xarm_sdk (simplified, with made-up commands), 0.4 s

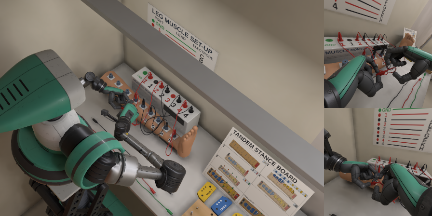R 374 82 986, 21 61 -76, 95 7 31, 11, tips 17 28 106, 17 66 108, 6 44 74, -10 40 66, -22 39 60. L 384 102 957, -28 -77 -58, -94 34 0, 1, tips 18 -35 106, 20 -57 108, 7 -45 63, -10 -43 56, -22 -42 51. Base. Camera -264 -710 2420, 44 38 -81, 71 -70 6
right.set_servo_cartesian([373.8, 82.5, 986.3, 157.6, -34.2, 107.0])
right.set_gripper_position(102)
right.move_thumb(17.5, 28.3, 106.5)
right.move_index(17.5, 66.0, 107.6)
right.move_middle(6.4, 43.6, 74.3)
right.move_ring(-9.9, 40.3, 65.7)
right.move_little(-21.6, 39.0, 59.8)
left.set_servo_cartesian([383.9, 102.4, 956.7, 180.0, -54.8, -109.8])
left.set_gripper_position(5)
left.move_thumb(17.7, -35.3, 106.2)
left.move_index(19.8, -56.6, 108.0)
left.move_middle(6.8, -45.1, 62.9)
left.move_ring(-9.9, -43.0, 56.1)
left.move_little(-22.0, -42.2, 50.7)
base.move(0.0, 0.0, 0.0)

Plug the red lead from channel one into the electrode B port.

right.set_servo_cartesian([374.2, 86.9, 985.1, 157.5, -34.1, 106.9])
right.set_gripper_position(103)
right.move_thumb(17.5, 27.7, 106.5)
right.move_index(17.6, 66.3, 107.6)
right.move_middle(6.4, 43.0, 73.7)
right.move_ring(-9.9, 40.4, 65.7)
right.move_little(-21.4, 39.0, 59.9)
left.set_servo_cartesian([383.7, 106.0, 956.4, 180.2, -55.0, -109.9])
left.set_gripper_position(0)
left.move_thumb(18.2, -41.8, 103.2)
left.move_index(20.6, -48.7, 103.5)
left.move_middle(6.8, -45.1, 62.8)
left.move_ring(-10.0, -43.3, 56.0)
left.move_little(-21.6, -42.2, 50.6)
base.move(0.0, 0.7, 0.0)
